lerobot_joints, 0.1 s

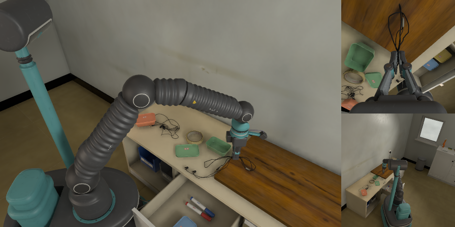R joints -9 32 86 0 62 -166, 665 99 503, 1 0 -100, -9 -100 0, 2. Torso joints 89. Camera 399 -596 1282, 0 79 -61, 100 -4 -4
{"j1.pos": -9.4, "j2.pos": 31.9, "j3.pos": 86.2, "j4.pos": -0.1, "j5.pos": 61.6, "j6.pos": -165.5, "grip.pos": 2, "t1.pos": 89.0}

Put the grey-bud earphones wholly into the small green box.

{"j1.pos": -10.3, "j2.pos": 28.7, "j3.pos": 84.8, "j4.pos": 0.0, "j5.pos": 66.4, "j6.pos": -164.6, "grip.pos": 0, "t1.pos": 89.0}
